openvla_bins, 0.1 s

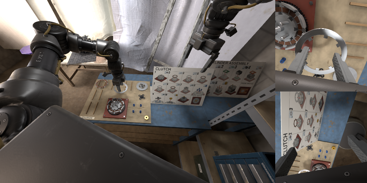R 280 -143 453, 0 62 79, 36 74 -58, 110. L -130 -34 698, 0 61 79, 17 -78 60, 52. Base. Head 24 52. Camera 671, 0 -62 -79

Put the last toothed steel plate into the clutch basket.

128 128 128 128 128 128 255 123 141 118 128 125 124 127 128 128 128 128 128
